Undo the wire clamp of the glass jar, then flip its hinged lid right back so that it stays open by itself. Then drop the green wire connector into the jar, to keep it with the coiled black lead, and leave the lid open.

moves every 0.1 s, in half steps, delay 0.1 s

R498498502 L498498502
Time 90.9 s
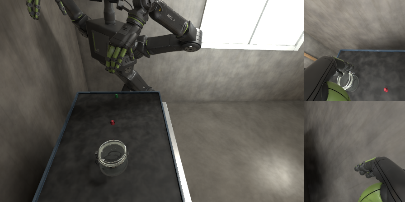C539 R396546441500600500437499422096t515488623i521606624m504606625r487607622l472604602e365522516 L475572391500600499563501577096t515512623i521394624m504394625r487393622l472396602e548563440

Lm500502500
Li498500500m500519499r500511501l500502501
Li496500500m500544485r500542494l502524507
Li495500500m502555462r502564467l506554496
Lm502542456r503551448l507561468
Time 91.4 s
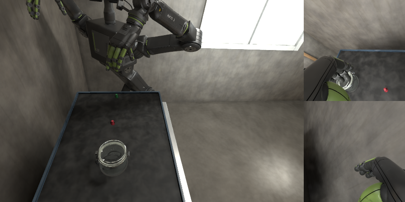C539 R396546441500600500437499422096t515488623i521606624m504606625r487607622l472604602e365522516 L475572391500600499563501577086t515512623i518395624m504427618r487422620l473410608e548563440

Li498500500m502518468r502524456l505539455
Lr501504479l501511465
Lm500501494l500499483
Lt500499500i500501500m500500496r500499495
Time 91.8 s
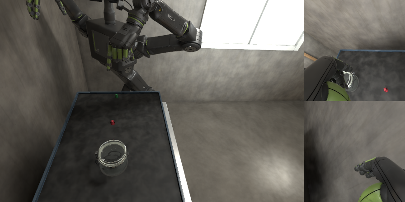C539 R396546441500600500437499422096t515488623i521606624m504606625r487607622l472604602e365522516 L475572391500600499563501577072t515512623i516395624m506456578r490461571l478461564e548563440

L497500484498506498500t500489501i500511501l501500497
L494506454498516494500t500486501i500512501
L490512423495528492500t500485501i500515501
L486516399493536491500t500488500i500507500
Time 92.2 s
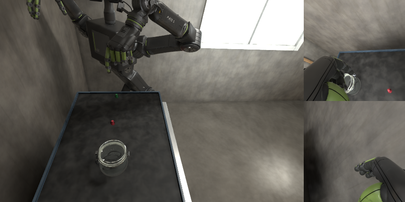C539 R397546441500600500437499422096t515488623i521606624m504606625r487607622l472604602e365522516 L474573385502600498569500572055t515501624i516406625m506456575r490460566l479461560e546563437

L487518387493540489500t500487500i500514500m500500498r500500499l500500499
L486518385491540487500t500495500i500504500m500500499
L487522389491538489500t500484499i500516499m500500499r500500499l500500499
L487530395491538489500t500502500i500498500m500500501r500500501l500500501
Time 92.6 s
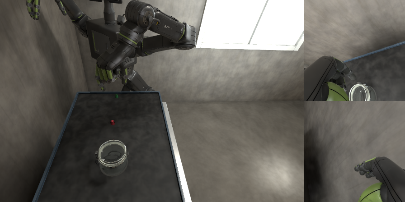C539 R396546440500600500437499422096t515488623i521606624m504606625r487607622l472604602e365522516 L472577360510599492587495549037t515489624i516418625m506456573r490460566l479461559e537557427

L490548406491532491500r500500501l500500501
L492566422493526493500
L495576438496520494500
L496582448496518496500
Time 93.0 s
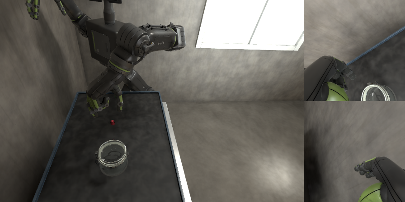C539 R396546440500600500437499422096t515488623i521606624m504606625r487607622l472604602e365522516 L470592339514598485596490527039t515490624i516416625m506456574r490460567l479461560e521556414

L497576458496514498500
L497562468496510498500
L497538482496506498500
L498514496
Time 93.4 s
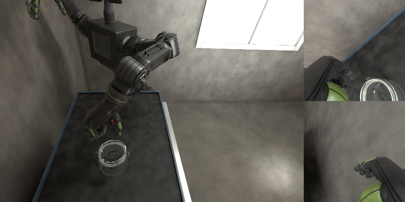C539 R396546440500600500437500422096t515488623i521606624m504606625r487607622l472604602e365522516 L469605331515597482597489520039t515490624i516416625m506456574r490460567l479461560e518560409

hold
hold
hold
hold
hold
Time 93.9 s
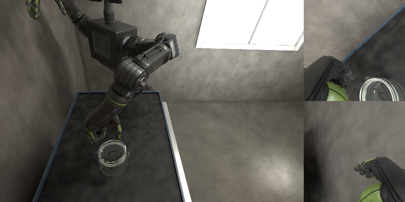C539 R396546441500600500437499422096t515488623i521606624m504606625r487607622l472604602e365522517 L469606331515597481597489520039t515490624i516416625m506456574r490460567l479461560e517561409

L499494506
hold
hold
L500496504
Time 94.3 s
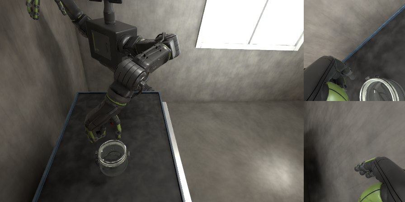C539 R396546440500600500437500422096t515488623i521606624m504606625r487607622l472604602e365522516 L469606331515597481597489520039t515490624i516416625m506456574r490460567l479461560e517561409

hold
L500500504500502500500
L500516504500504500500
L500532504500504500500
L502538504500504500500
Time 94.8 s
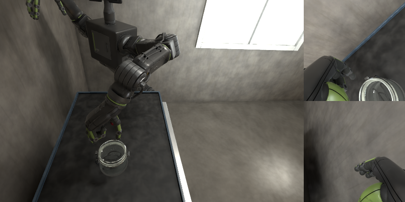C539 R396546441500600500437500422096t515488623i521606624m504606625r487607622l472604602e365522516 L469608331514597481598489518039t515490624i516416625m506456574r490460567l479461560e518562409

L502536504500504500500
L500530504
L499524506
L500524506
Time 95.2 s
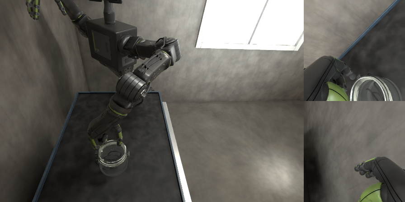C539 R396546440500600500437500422096t515488623i521606624m504606625r487607622l472604602e365522516 L469615331514597481598489516039t515490624i516416625m506456574r490460567l479461560e519565408

L500524504
L500522502
L502528502i500498500
L506528501
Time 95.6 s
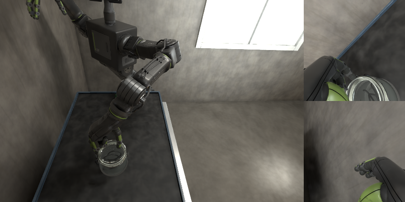C539 R396546441500600499437499422096t515488623i521606624m504606625r487607622l472604602e365522516 L468619331512597480598491516039t515491624i515418625m506456574r490460567l479461560e520567408

L506528500
Li501496501
Lt501498500
Lt501503500i502490501
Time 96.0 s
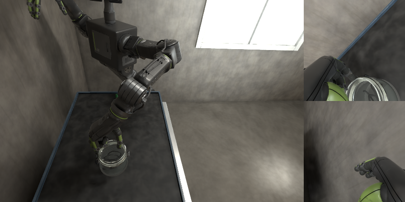C539 R397546441500600499437499422096t515488623i521606624m504606625r487607622l472604602e366522516 L468619332511597480598492516040t515492624i514418624m506456574r490460567l479461560e520567408

L502528500503502490500t501508500i502484501
L496530500503504488500t501510500i503482500
L494532499505504486500t501509500i503483499
L494524499503502488500t503501501i501499500
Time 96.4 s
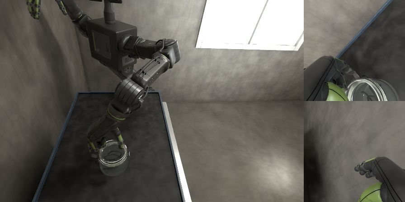C539 R396546441500600499437499422096t515488623i521606624m504606625r487607622l472604602e366522516 L467620332515597480598487514059t513503624i516402625m506456574r490460567l479461560e519567407

L496520500503500490500t503497501i498505501
L498518502501500492500t503494501i498507500
R502498504 L500514502502502496500t504491502i499505500
L500510502502500498500t503493501i500501500r500500499l500500499
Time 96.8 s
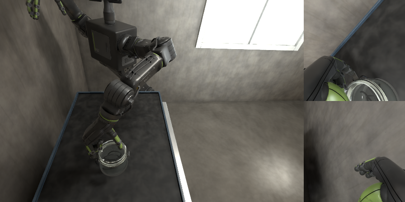C539 R396546441500600500437499422096t515488623i521606624m504606625r487607622l472604602e366522516 L466622331524595481597478513062t513508623i515405625m506456574r490460567l479461560e513564406

L502494502501500490500t502494502m500500499
L504478502502498482500i500501501r500500498
L500476504502490478500t501496501m500500498l501500499e462466499
L495486508502482478500
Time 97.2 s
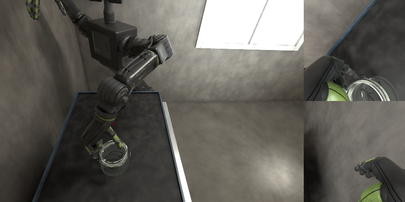C539 R396546440500600500437500422096t515488623i521606624m504606625r487607622l472604602e366522516 L467620331534593483594468514058t515502625i515404625m506456573r490460565l478461559e510562405

L495492510501486486500
hold
Lm500500502r500500501l500500501
Lm500500501
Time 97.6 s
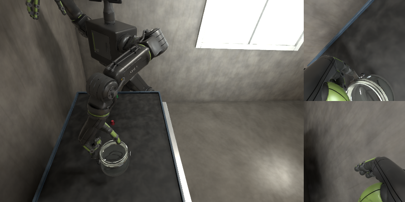C539 R396546441500600500437500422096t515488623i521606624m504606625r487607622l472604602e365522517 L466619332543589487589460521056t515501625i515405626m506456572r490460565l479461558e504557405

Lr500499500l500500499
Lm500500499r500500499l500500499
Lr500500499
hold
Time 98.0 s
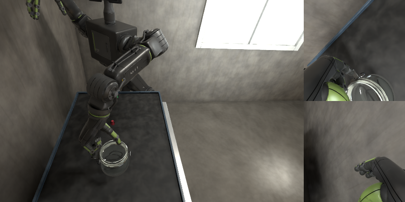C539 R396546441500600500437500422096t515488623i521606624m504606625r487607622l472604602e365522517 L467620332543589487589460521056t515501625i515405626m506456573r490460565l479461558e504557405

hold
hold
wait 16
L508502505500500496500
L517504507501500492500t500501500i500499500
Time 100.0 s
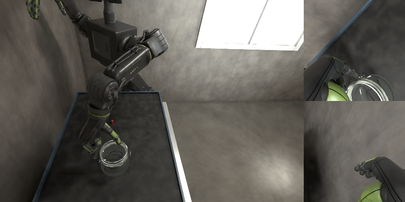C539 R396546441500600500437500422096t515488623i521606624m504606625r487607622l472604602e365522517 L467620332543589487589460521056t515501625i515405626m506456573r490460564l479461558e504557405

L521500506t500504500i500497500m500500501r500500501l500500501
L516494505t500505500i500495500m500500502
L512488505r500500502
L508484505r500500501
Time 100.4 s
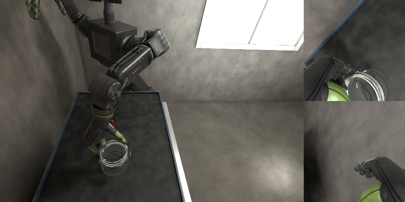C539 R396546441500600500437500422096t515488623i521606624m504606625r487607622l472604602e365522517 L471620332546588487588457520063t515506625i515400625m506456574r490460565l478461559e505557406

L506478503
L504472504
L506464503i500502501
L510460503
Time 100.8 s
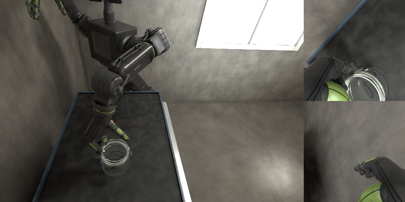C539 R396546441500600500437500422096t515488623i521606624m504606625r487607622l472604602e365522517 L472615332546588487588457520064t515506625i515399625m506456574r490460566l478461559e506556406

L516458505499500506500i500503501
L527456506497502514500
L537456505498504518500
L545456504498504518500
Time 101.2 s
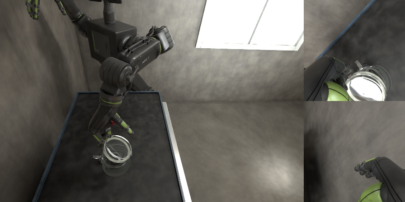C539 R396546441500600500437500422096t515488623i521606624m504606625r487607622l472604602e365522517 L476607333539591486591464520063t515506625i515401626m506456574r490460566l478461559e510555408

L551460506498504520500i500500499
L557466505498504522500i500500499
L561474505498504520500i500500499
L561480507498504518500i500497498
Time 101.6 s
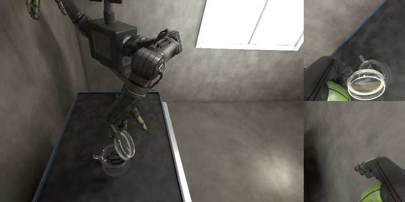C539 R396546441500600500437500422096t515488623i521606624m504606625r487607622l472604602e365522517 L487599333524595483596479517062t515506625i515404626m506456574r490460566l478461559e520558412

L555486507497502512500i500495498
L551490506
L545492506500500500500i500496499
L541496507
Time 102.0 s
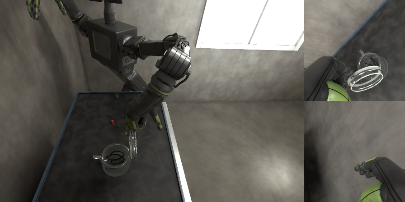C539 R396546441500600500437500422096t515488623i521606624m504606625r487607622l472604602e365522517 L500597333516597481598487516062t515506625i515403626m506456574r490460566l478461559e527563414

L533500507
L525500506
L514498505
L504498504500500500500
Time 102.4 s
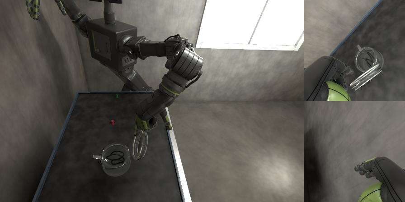C539 R396546441500600500437500422096t515488623i521606624m504606625r487607622l472604602e365522517 L506597334517597481598486516063t515506625i515401626m506456574r490460566l478461559e529565415

hold
hold
L484482503t500496500i500502500
L469470509500502500500t500490500i500508500
L453474536504512500500t500490499i500507499
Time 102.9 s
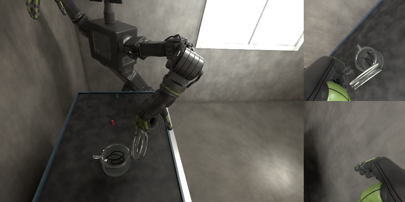C539 R396546441500600500437500422096t515488623i521606624m504606625r487607622l472604602e365522517 L505597334516597481598487516061t515505625i515402626m506456574r490460566l478461559e528564415

L448488569510520499500t500491499
L450504595514528499500t500491500i500506499e538520525
L455516606514532501500t500495500i500504500e542536523
L457524610516532501500t500496500i500505500
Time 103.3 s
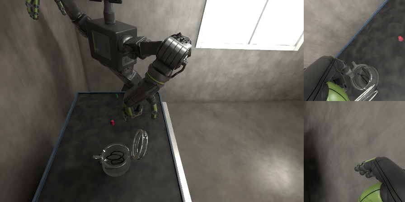C539 R396546441500600500437500422096t515488623i521606624m504606625r487607622l472604602e365522517 L494594346515598485599485502045t515493624i515411625m506456574r490460566l478461559e532565418

L457524608516532501500t500497500i500504500
L455524608516534499500i500504500
L453524610518534499500t500490499i500510499m500500499r500500499
L453524610518532500500t500499500i500502500m501500500r499500500
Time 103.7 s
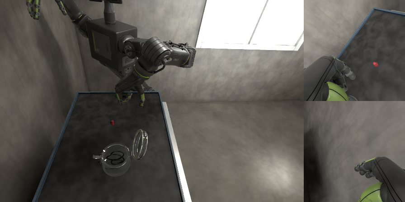C539 R397546441500600500437500422096t515488623i521606624m504606625r487607622l472604602e365522516 L485600369513599492596486477037t515488625i515417626m506456574r490460566l478461559e539576421

L455524610518532500500t501488499i501513499m500500498r500500499l501500499
L457524610516534501500t500504500i500496500m500500501r500500501l501500500
L457524610516534499500
L455524608516532499500m500500501l500500501
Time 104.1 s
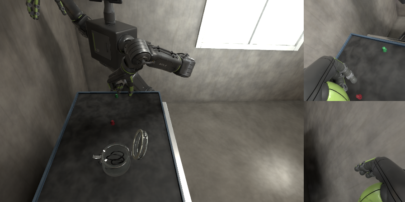C539 R396546441500600500437500422096t515488623i521606624m504606625r487607622l472604602e365522516 L475605392513599500587489453024t516480624i516426625m506456573r490460566l479461559e540587420

L453524610518532500500
L453522610518534500500
L457526606518532500500
L465542585514524501500
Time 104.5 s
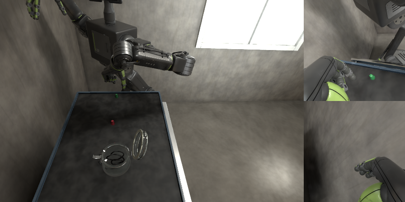C539 R396546441500600500437500422096t515488623i521606624m504606625r487607622l472604602e365522516 L466611415515599507573494431035t515487624i515419625m506456575r490460567l479461560e539581420

L473556562510518501500
L485558533
L493550513504502502500
L498528502
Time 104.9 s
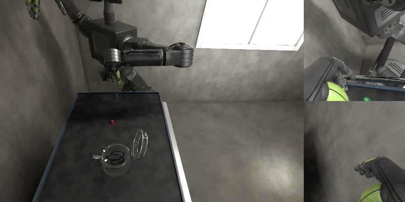C539 R396546441500600500437500422096t515488623i521606624m504606625r487607622l472604602e366522516 L460621429517598512562499422035t515487624i515419625m506456575r490460567l479461560e536574419

hold
hold
hold
L498498502
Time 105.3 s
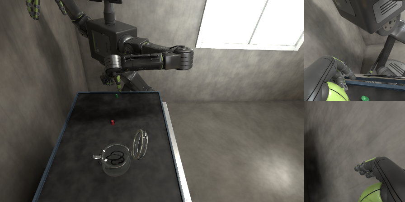C539 R396546441500600500437499422096t515488623i521606624m504606625r487607622l472604602e366522516 L460625429516598513562500422035t515487624i515419625m506456575r490460567l479461560e537576418

L498502502t500494500i500505500
L500520500
L502538498i500505500
L502546498t500496500i500505500
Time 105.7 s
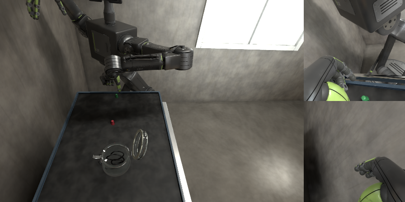C539 R396546441500600500437500422096t515488623i521606624m504606625r487607622l472604602e366522516 L460628429516598513562500422028t515482624i515423625m506456575r490460567l479461560e537577418

L500544500t500497500
L500534500t500497500i500504500
L500522502t500497500i500504500
L498510502t500497500i500504500
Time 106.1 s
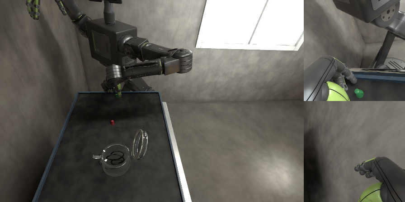C539 R396546441500600500437500422096t515488623i521606624m504606625r487607622l472604602e366522516 L461637428516598513562500422023t515479624i515427625m506456574r490460567l479461560e536579417

Lt500496500i500504500
Lt500496500i500504500
Lt500496500i500504500
Lt500496500i500504500
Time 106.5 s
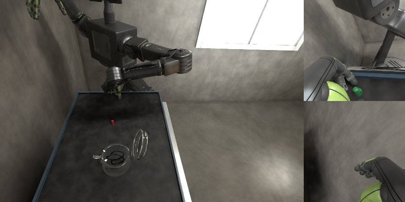C539 R396546441500600500437500422096t515488623i521606624m504606625r487607622l472604602e366522516 L461638428516598513562500422017t515475624i516431625m506456574r490460567l479461560e536579417

Lt500496500i500504500
Lt500496500i500504500
Lt500496500i500504500
Lt500496500i500504500
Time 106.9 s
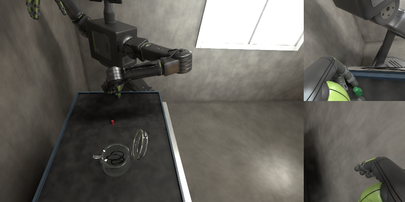C539 R396546441500600500437500422096t515488623i521606624m504606625r487607622l472604602e366522516 L461638428516598513562500422010t516471624i516436625m506456574r490460567l479461560e536579417

Lt499496500i500504500
Lt499496500i500504500
Lt499496500i500504500
L498494502t500498500
